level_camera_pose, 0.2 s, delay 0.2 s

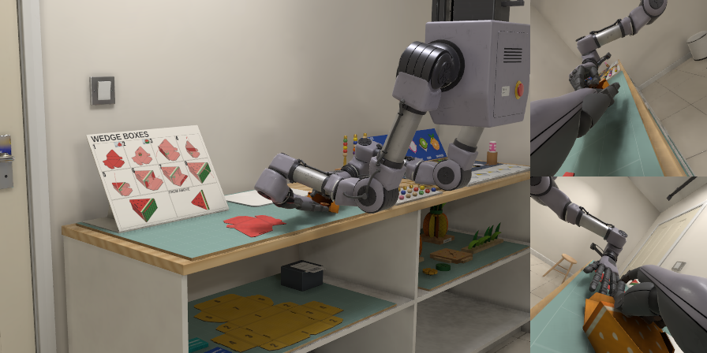R 182 456 2188, -45 82 -36, -64 -58 -50, 0, tips 33 76 96, 26 110 121, 5 40 64, -11 37 59, -27 36 54. L 127 509 2068, 20 95 23, -59 31 -75, 25, tips 56 -104 74, 30 -140 101, 5 -148 109, -20 -143 100, -44 -122 85. Base. Camera 1297, 0 17 99, 100 0 0
R546614797455582464436442450000t500500500i500500500m500500500r500500500l500500500 L532627767520595523441531425025t500500500i500500500m500500500r500500500l500500500 B500500500

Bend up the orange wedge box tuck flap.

R549611799456583466433445450000t500499501m500500501 L533624768519596522440529425030i500497496m500491489r499496495l500499499
